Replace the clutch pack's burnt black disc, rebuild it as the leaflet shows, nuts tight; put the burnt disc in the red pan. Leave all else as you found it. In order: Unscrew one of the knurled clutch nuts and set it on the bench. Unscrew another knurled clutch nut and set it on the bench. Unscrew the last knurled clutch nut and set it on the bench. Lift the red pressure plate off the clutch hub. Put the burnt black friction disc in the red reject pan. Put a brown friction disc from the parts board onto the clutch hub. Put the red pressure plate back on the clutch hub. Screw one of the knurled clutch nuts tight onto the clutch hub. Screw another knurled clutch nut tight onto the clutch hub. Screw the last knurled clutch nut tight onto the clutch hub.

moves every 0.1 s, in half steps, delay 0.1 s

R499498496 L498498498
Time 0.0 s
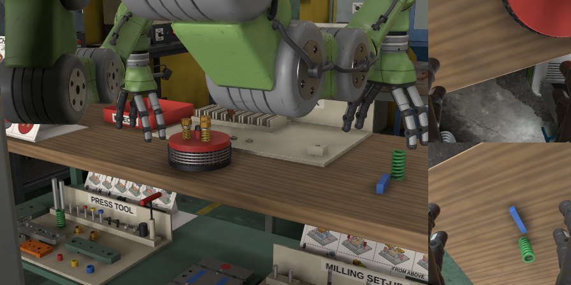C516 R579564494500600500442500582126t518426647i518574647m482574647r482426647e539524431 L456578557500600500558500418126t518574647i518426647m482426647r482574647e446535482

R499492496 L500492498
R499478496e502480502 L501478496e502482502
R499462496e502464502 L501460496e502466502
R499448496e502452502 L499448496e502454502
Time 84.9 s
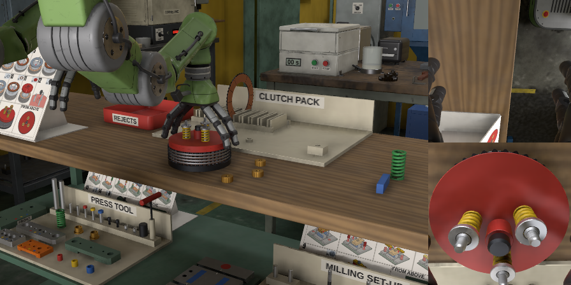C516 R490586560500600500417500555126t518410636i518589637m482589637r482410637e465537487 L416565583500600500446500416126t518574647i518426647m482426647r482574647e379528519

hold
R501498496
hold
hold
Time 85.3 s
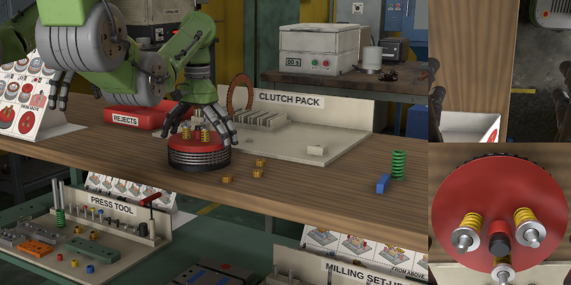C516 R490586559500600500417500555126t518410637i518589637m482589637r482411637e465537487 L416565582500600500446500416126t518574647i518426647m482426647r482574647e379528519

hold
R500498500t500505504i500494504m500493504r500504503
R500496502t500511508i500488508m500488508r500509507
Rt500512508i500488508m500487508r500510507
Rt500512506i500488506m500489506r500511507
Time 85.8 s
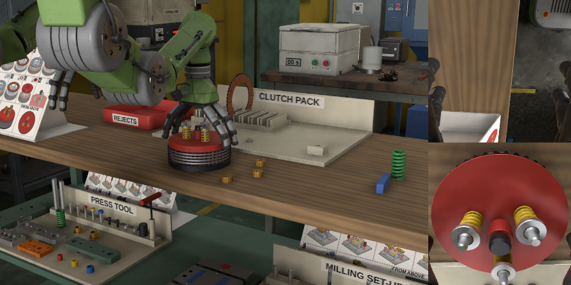C516 R490585559500600500417500555126t518417642i518582642m482582642r482416640e465536488 L416565582500600500446500416126t518574647i518426647m482426647r482574647e379528519

R500498498t500510504i500488504m500488504r500513505
Rt500498498i500498501m500498501r500501501
Rt500506502i500484506m500484506r500515505
Rt500517505i500467508m500467508r500531508
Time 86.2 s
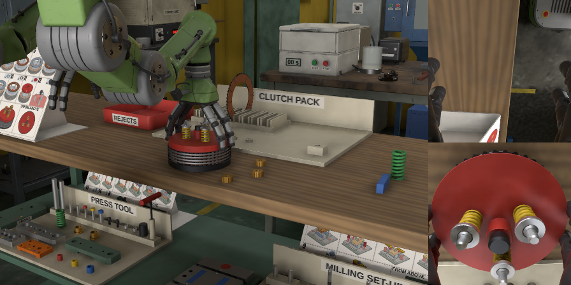C516 R490585560500600500417500555126t518422644i518578644m482578644r482421644e465536488 L416565582500600500446500416126t518574647i518426647m482426647r482574647e379528519

Rt500526507i500455508m500455508r500543508
Rt500526506i500457507m500457507
Rr500542508
R500498498
R500490498
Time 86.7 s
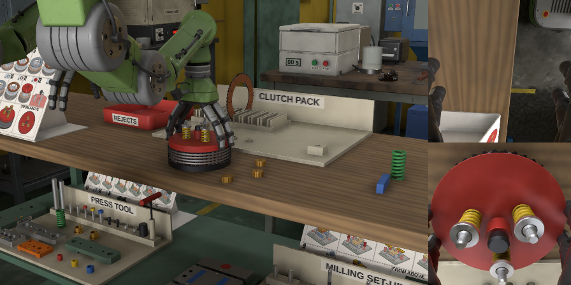C516 R490585560500600500416500555126t519424644i518575646m482575646r482423644e465536488 L416565582500600500446500416126t518574647i518426647m482426647r482574647e379528519

R500476498
R500452498
R500428498
R501414496
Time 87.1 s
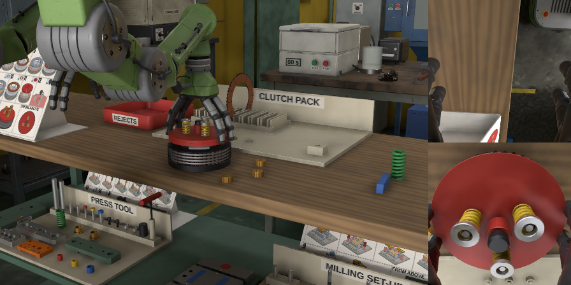C516 R490578560500600500417500555126t519424644i518575646m482575646r482423644e465533488 L416565583500600500446500416126t518574647i518426647m482426647r482574647e379527519

R508412491
R534436472
R564466450
R581488435
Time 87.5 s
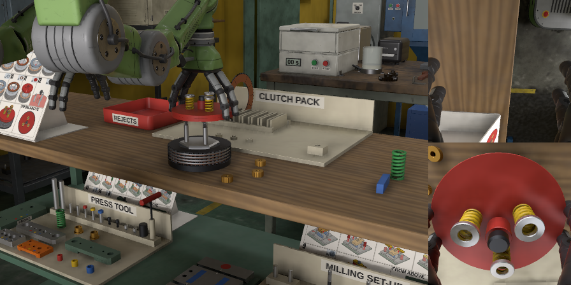C516 R494566556500600500417500555126t519424644i518575646m482575646r482423644e467528488 L416565582500600500446500416126t518574647i518426647m482426647r482574647e379527519

R586492432
R584496432t499526506i501458506m501459506r501541507
R582494431
R579494433
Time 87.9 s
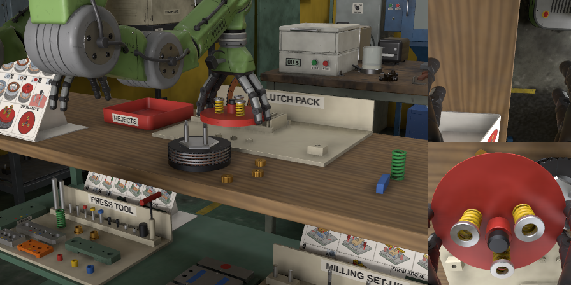C516 R514566541499600501417499555126t519423644i518575646m482575646r482423644e473527479 L416565582500600500446500416126t518574647i518426647m482426647r482574647e379527519

R579494433
R581494435t498526506i501459506m501460506r501541507
R581494433
R581494433
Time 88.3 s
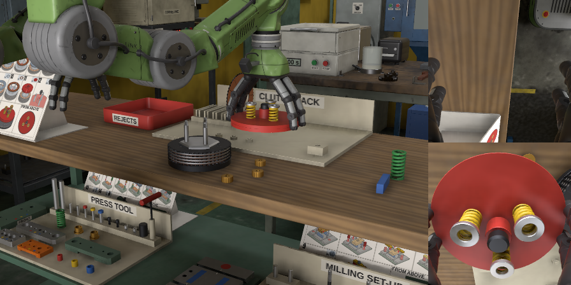C516 R531566527499600500417499555126t519423644i518575646m482575646r482423644e479526474 L416565582500600500446500416126t518574647i518426647m482426647r482574647e379528519

R579498433e532480482 Le502502502
R574512438t499527506i501459506m501460506r501541507e534490483
R565532444i501459506m501460506r501541507e528506485
R545562460i501459506m501460506r501541507e519528490 Le502500502
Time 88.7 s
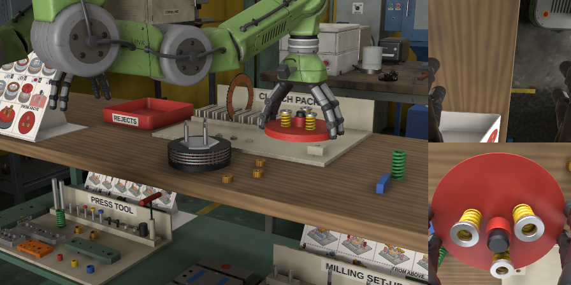C516 R547570514499600500417499555126t519423644i518575646m482575646r482423644e486525470 L416565582500600500446500416126t518574647i518426647m482426647r482574647e379528519

R523584478i501459506m501460506r501541507
R506594493i501460506m501460506r501541507
R498586500i501460506m501460506r501541507
R494564501t498527506i501460506m501460506r501541507
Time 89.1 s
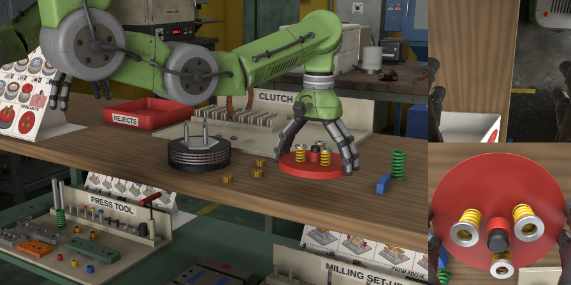C516 R550589511499600500417499555126t519423644i518575646m482575646r482423644e487533469 L416565582500600500446500416126t518574647i518426647m482426647r482574647e379528519

R494540501i501459506m501460506r501541507
R494524501i502459506m502460506r501541507
R496518499i502460506m502460506r502541507
Rt499528506i502460506m502460506r502541507
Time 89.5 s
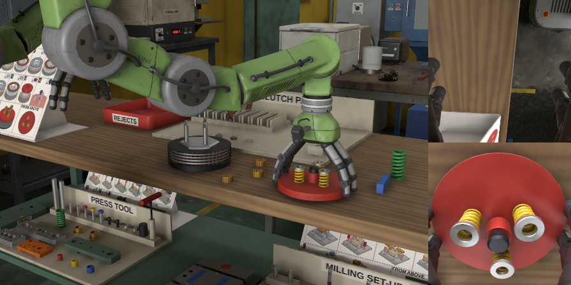C516 R550596511499600500417500555126t518423644i518575646m482575646r482423644e486537469 L416565582500600500446500416126t518574647i518426647m482426647r482574647e379528519

Ri502460506m502460506r502541507
R496498499i502460506m502460506r502540507
Ri502460506m502460506r502540507
Ri502460507m502460507r502540508
Ri502460507m502460507r502540508 Lt500505498i500495498m500495498r500505498
Ri502460507m502460507r502540508 Lt500514492i500486493m500486493r500514493
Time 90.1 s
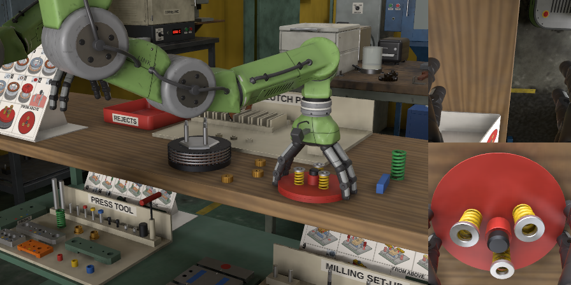C516 R550596511500600500417500555126t519423644i518575646m482575645r482423644e486537469 L416565582500600500446500416126t518574647i518426647m482426647r482574647e379528519

Ri502460507m502460507r502540508 Lt500523485i500477486m500477486r500523486
Ri502460507m502460507r502540508 Lt500522483i500477484m500477484r500523484
Ri502460507m502460507r502540508 Li500483487m500483487r500517487
Ri502460507m502460507r502540508 Li500491493m500491493r500509493
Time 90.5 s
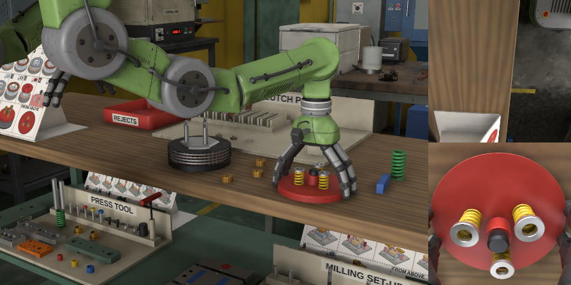C516 R550596511500600500417500555126t519423644i518575646m482575646r482423644e486537469 L416565582500600500446500416126t518598631i518404633m482404633r482596633e379528519

Ri502460507m502460507r502540508
Ri502460507m502461507r502540508
R498494500t498529507i502460507m502461507r502540508
Ri502460507m502461507r502540508
Ri502460507m502461507r502540508
Ri502460506m502461506r502540507
Ri502460506m502461506r502540507
R498494500500500500500i502460506m502461506r502540507
Ri502460507m502461507r502540508
Ri502460507m502461507r502540508
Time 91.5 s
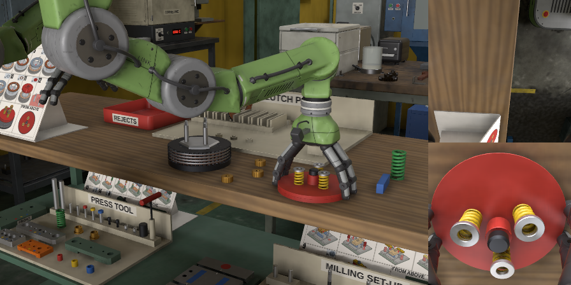C516 R550596511500600500417500555126t518423645i518575645m482575645r482423644e486537469 L416565582500600500446500416126t518601627i518397629m482397629r482603629e379528519

Rt498527507i502462507m502463507r502538508 Li500501500m500501500r500499500
R496498497t499513504i501482505m501482505r501518505 L510498490t500494505i500507504m500507504r500493504
Rt500499500i500500501m500500501r500500501 L529496478500498500500t500489509i500512508m500512508r500488508
Ri500501500m500501500r500499499 L555494460500496500500t500491506i500513509m500513509r500487509
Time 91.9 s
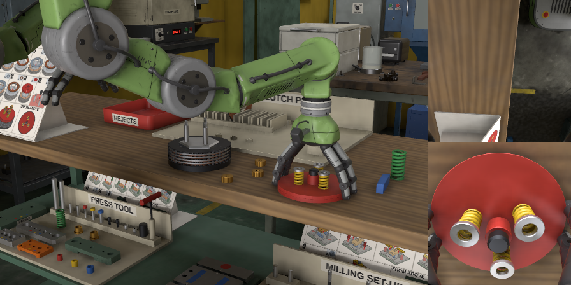C516 R550596511500600500417500555126t518422644i518576645m482576645r482422644e486537469 L419565580500600500446500416126t518596632i518404633m482404633r482596633e380527518

Rt500499500i500501500m500501500r500499499 L576492449500494500500t500497502i500502501m500502501r500498501
Rt500499500i500501500m500501500r500499499 L588492441500494500500t500498502i500502501m500502501r500498501
Rt500498499i500502499m500502499r500498498 L590492439500492500500e529488496
R498492500t500492494i500508494m500508494r500490493 L579492447500494498500e531494498
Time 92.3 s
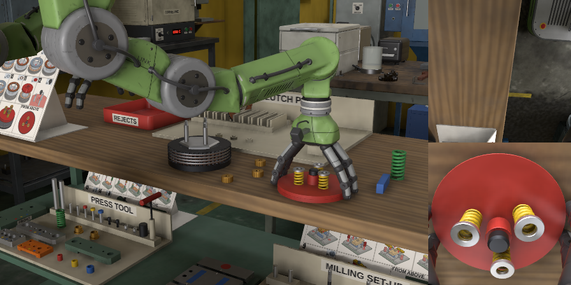C516 R550596511500600500417500555126t518420644i518579645m482579644r482420642e486537469 L436563569499600500450500413126t518591636i518409636m482409636r482591636e385524516

R498482500t500490492i500512491m500512491r500484490 L564494456500496498500
R498464500t500492494i500510493m500510493r500488492 L541496472
R496446499i500506496m500506496r500495496 L515496487498498498500
R492426490m500501499r500502501
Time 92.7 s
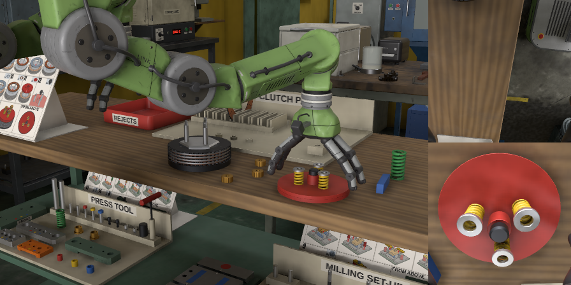C516 R550590511500600500417500555126t518410636i518589637m482589637r482407634e486535469 L446563563499600500452500412126t518590636i518409636m482409636r482591636e388523516

R482410478t500501501r500503503
R470408459r500503503 L496500499
R461414443
R459428440r500502501
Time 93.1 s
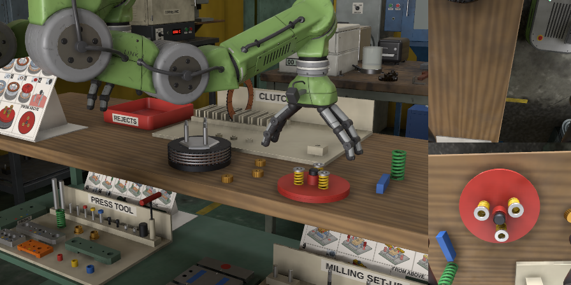C516 R546574506501600501417500555126t518411637i518589637m482589637r482410636e483531466 L446563563500600500452500412126t518590636i518409636m482409636r482591636e388523516

R466444450
R478466467
R491484484
hold
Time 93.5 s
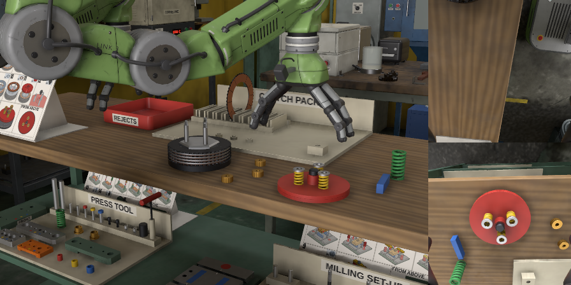C516 R540564497501600500417500555126t518411637i518589637m482589637r482411637e477525460 L445563563500600500452500412126t518590636i518409636m482409636r482591636e388523516

R498500500
hold
hold
hold
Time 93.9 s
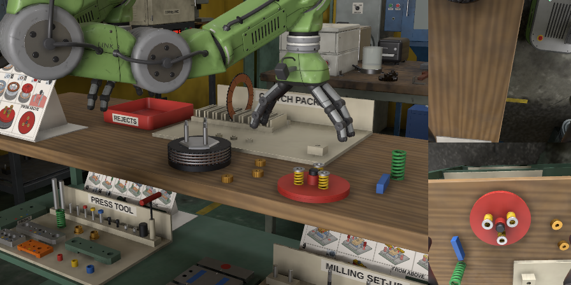C516 R541564497500600500417500555126t518411637i518589637m482589637r482411637e477525460 L446563563500600500452500412126t518590636i518409636m482409636r482591636e388523516

R494500501 L495496497
L495496497
hold
hold
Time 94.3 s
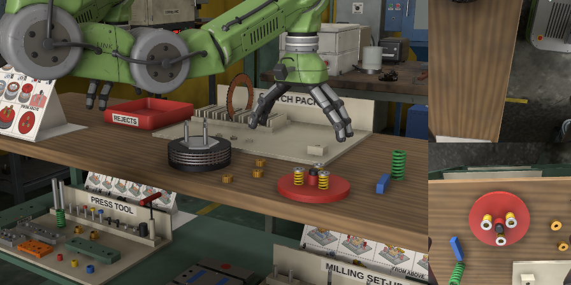C516 R540564497500600500417500555126t518411637i518589637m482589637r482411637e477525460 L445562563500600500452500412126t518590636i518409636m482409636r482591636e388523516

hold
B500502495
B501505486
B503510475
B504514464
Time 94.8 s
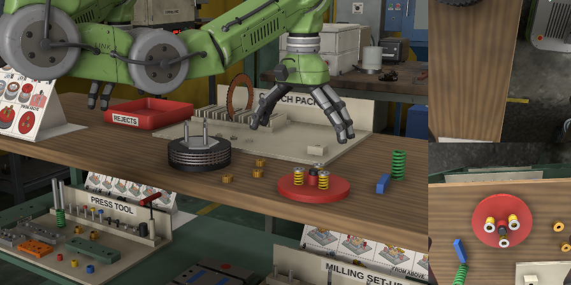C516 R540564494500600500418500557126t518411637i518589637m482589637r482411637e476525460 L447562562500600500450500413126t518590636i518409636m482409636r482591636e388523517

B505518454
B506522444
B507525436
B508527429
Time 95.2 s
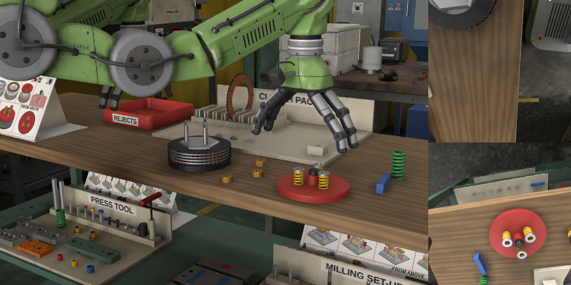C516 R539564478500600500429500570126t518411637i518589637m482589637r482411637e469525454 L458562560500600500437500423126t518590636i518409636m482409636r482591636e393523525

B509529424
L498500500 B509531420
B510532417
B510532416
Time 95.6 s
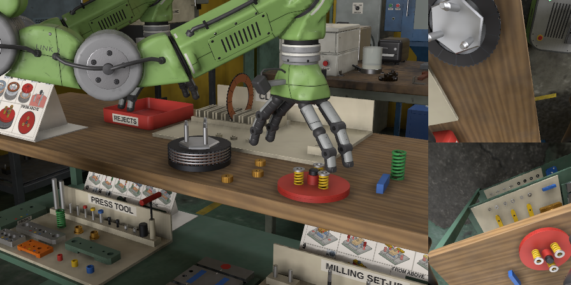C516 R532564456500600500446500584126t518411637i518589637m482589637r482411637e459525448 L472563554500600500421500439126t518590636i518409636m482409636r482591636e401523535

B510532417
B509531419
B509529422
B509527427
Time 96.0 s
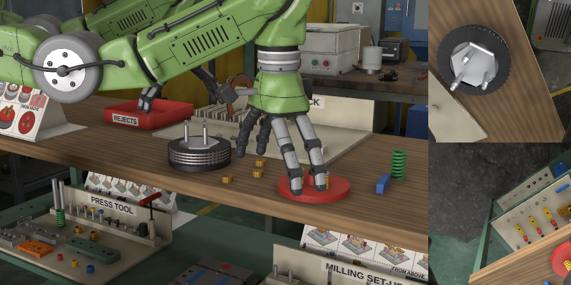C516 R520564436500600500467500595126t518411637i518589637m482589637r482411637e448525445 L485563546500600500409500459126t518590636i518409636m482409636r482591636e411523543

B508525434
B506522442
B505519451
B504515462
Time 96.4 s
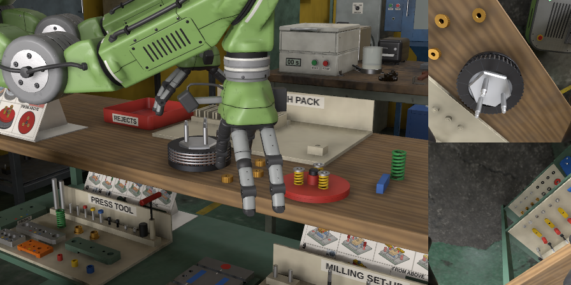C516 R509564423500600500484500599126t518411637i518589637m482589637r482411637e439525444 L493563537500600500403500475126t518590636i518409636m482409636r482591636e420523547

B503511472
B501507483
hold
hold
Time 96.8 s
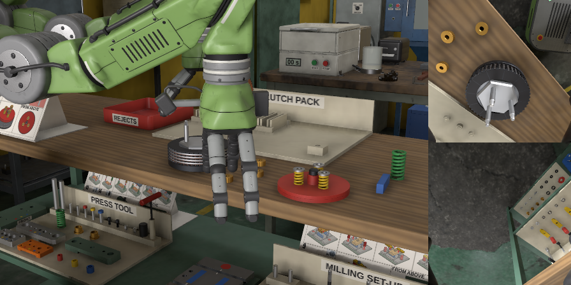C516 R505564419500600500490500599126t518411637i518589637m482589637r482411637e436525445 L495563534500600500402500481126t518590636i518409636m482409636r482591636e422523548

hold
hold
hold
hold
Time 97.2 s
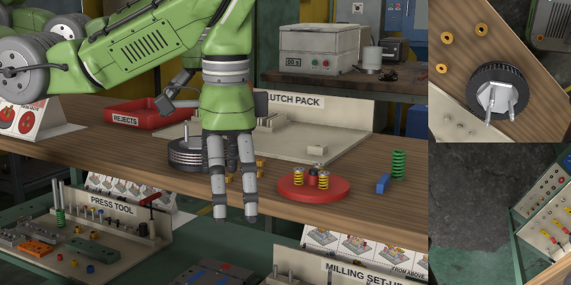C516 R505564419500600500489500599126t518411637i518589637m482589637r482411637e436525445 L495563534500600500402500481126t518590636i518409636m482409636r482591636e422523548

L494514519
L490528539
L485546560
L485556572
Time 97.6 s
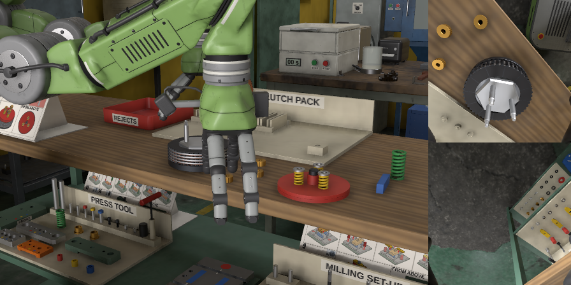C516 R505564419500600500489500599126t518411637i518589637m482589637r482411637e436525445 L494568541500600500402500481126t518590636i518409636m482409636r482591636e420527550

L485562572
L486562567
L488562557
L491558545
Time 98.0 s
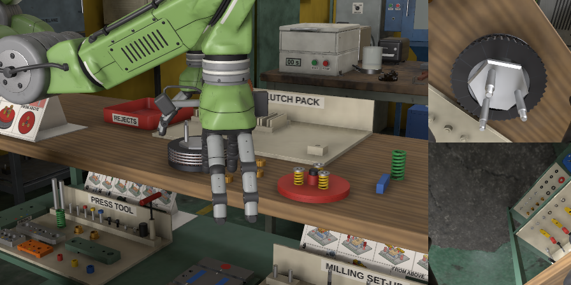C516 R505564419500600500489500599126t518411637i518589637m482589637r482411637e436525445 L491581554500600499402500481126t518590636i518409636m482409636r482591636e416535554

L491552533
Re502498500 L493542523e493528503
L496524511
L497508505
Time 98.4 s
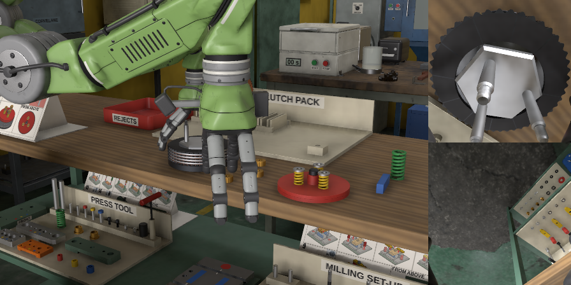C516 R505564419500600500489500599126t518411637i518589637m482589637r482411637e436525445 L490590559500600500402500481126t518590636i518409636m482409636r482591636e414540554

hold
hold
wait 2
L500500500
L500500498
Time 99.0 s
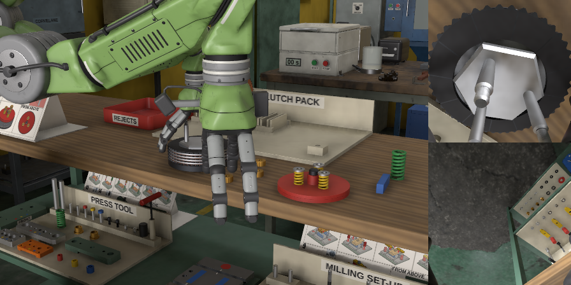C516 R505564419500600500489500599126t518411637i518589637m482589637r482411637e436525445 L490590560500600500402500481126t518590636i518409636m482409636r482591636e414540554

hold
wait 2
L496498501t500493505i500507505m500507505r500493505
Lt500488508i500513508m500513508r500487508
L496498501t500487509i500514509m500514509r500486509
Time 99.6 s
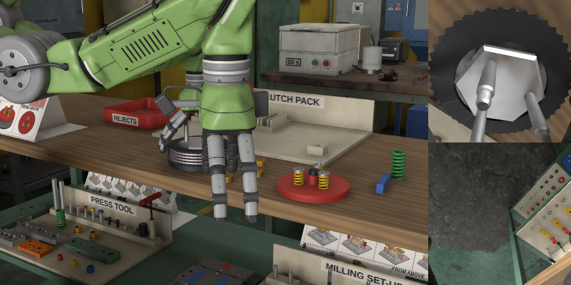C516 R505564419500600500489500599126t518411637i518589637m482589637r482411637e436525445 L490590559500600500402500481126t518587639i518412638m482412638r482588638e414540554

Lt500488506i500513507m500513507r500487507
Lt500501499i500501500m500502501r500499500
Lt500492502i500515505m500516506r500485505
Lt500482505i500531508m500533509r500470508
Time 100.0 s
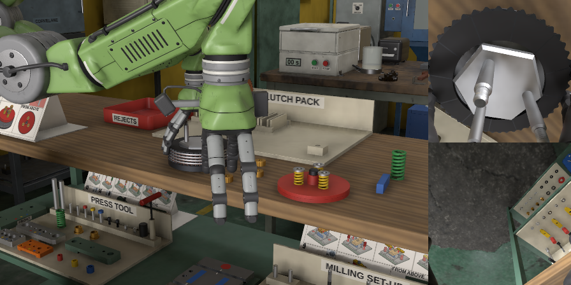C516 R505564419500600500489500599126t518411637i518589637m482589637r482411637e436525445 L490590559500600500402500480126t519580643i518420643m482419643r482580643e414540554

Lt500473507i500542509m500544509r500458509
L498492502r500458509
L498480500i500540508
L498458500
L498436502
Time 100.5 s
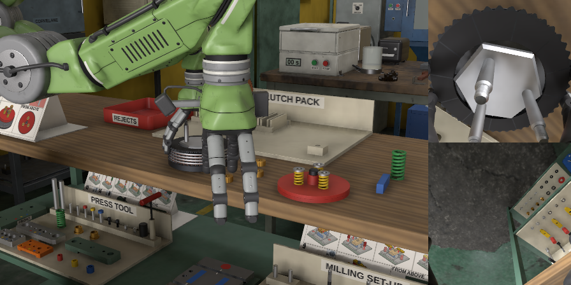C516 R505564419500600500489500599126t518411637i518589637m482589637r482411637e436525445 L490588559500600500402500481126t520578643i518422643m482421643r482579643e414538554

L498412502
L497398505
L488414536
L477446573
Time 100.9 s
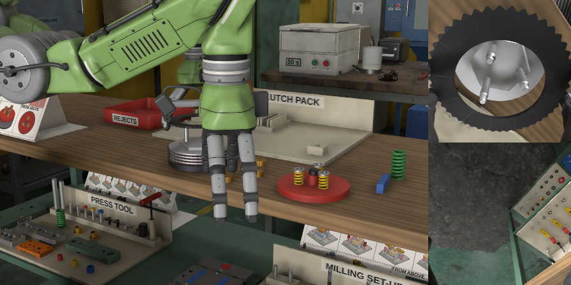C516 R505564419500600500489500599126t518411637i518589637m482589637r482411637e436525445 L490570560501600500402501481126t520578643i518422643m482421643r482579643e416529555

L469474600500502502500
L467490610
L464496613
L462498613
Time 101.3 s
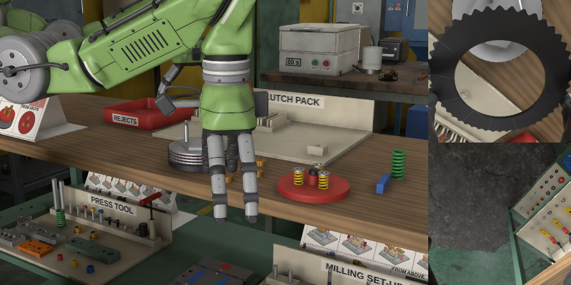C516 R505564419500600500489500599126t518411637i518589637m482589637r482411637e436525445 L484565580500600499402500482126t520578643i518422643m482421643r482579643e414527559

L461498610502502500500t498475507i501540508m501541508r501459508
L459498610
L455498609
L453498609e503492535
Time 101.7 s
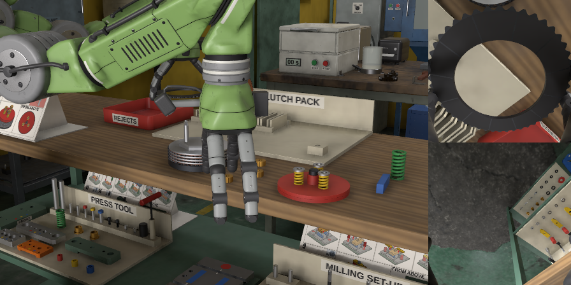C516 R505564419500600500489500599126t518411637i518589637m482589637r482411637e436525445 L477565603500600499402500483126t519578643i518422643m482421643r482579643e415527566

L451498608
L449496608502502498500
L447498605e505492546
L447496605t498474507i501540508m501540508r501459508e504486548
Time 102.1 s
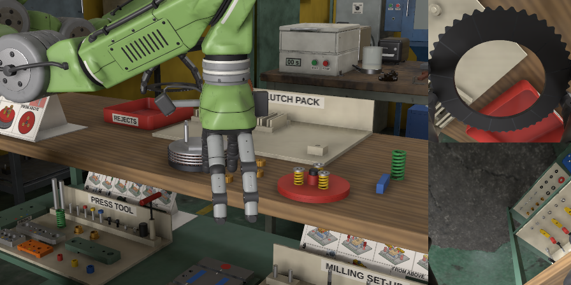C516 R505564419500600500489500599126t518411637i518589637m482589637r482411637e436525445 L467565626500600499401500484126t519578643i518422643m482421643r482579643e416525575

L446496603504500501500i501540508m501540508r501459508e505488554
L444498603i501540508m501540508r501459508
L443496605i501540508m501540508r501460508
L446498603502502500500i501540508m501540508r501460508
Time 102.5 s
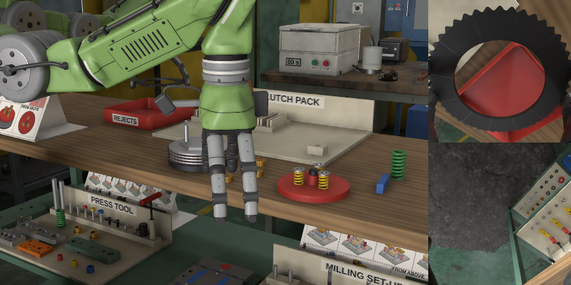C516 R505564419500600500489500599126t518411637i518589637m482589637r482411637e436525445 L456566647500600499401500484126t519578643i518422643m482421643r482579643e417523587

L447510599i501540508m501540508r501460508
L451528590i501540508m501540508r501460508
L466546562i501540508m501540508r501460508
L483554531i501540508m501540508r501460508
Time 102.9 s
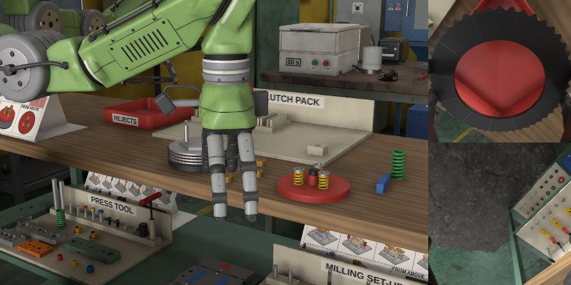C516 R505564420500600500489500599126t518411637i518589637m482589637r482411637e436525445 L446570667500600498401499485126t519578643i518422643m482421643r482579643e416523599

L494538507i501540508m501540508r501460508
L498512498i501540508m501540508r501460508
Li501540508m501540508r501460508
Li501540508m501540508r501460508
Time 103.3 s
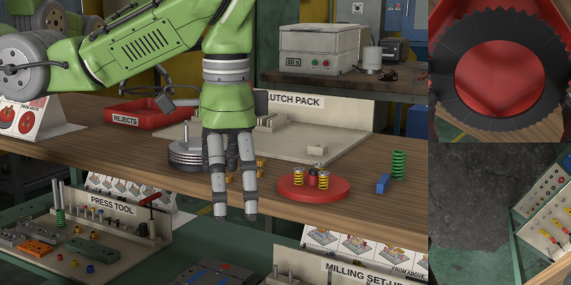C516 R505564420500600500489500599126t518411637i518589637m482589637r482411637e436525445 L445577669500600499401500485126t519578643i518422643m482421643r482579643e416526599

Li501539508m501540508r501460508
Li501539508m501540508r501460508
L500512500i501539508m501540508r501460508
L502538500i501539508m501540508r501460508
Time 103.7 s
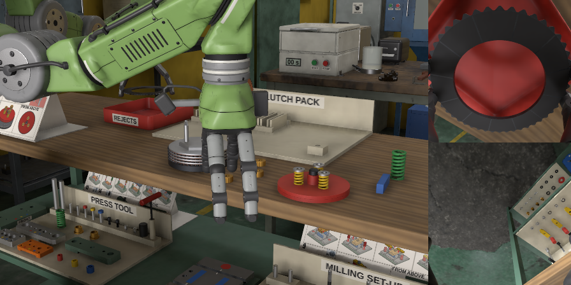C516 R505564420500600500489500599126t518411637i518589637m482589637r482411637e436525445 L445577669500600499401500484126t519578643i518422643m482421643r482579643e416526599

L502560500i502539508m502540508r502460508
L500568498i502539508m502540508r502460508
L498562498i502539508m502540508r502460508
L498546498i502539508m502540508r502460508
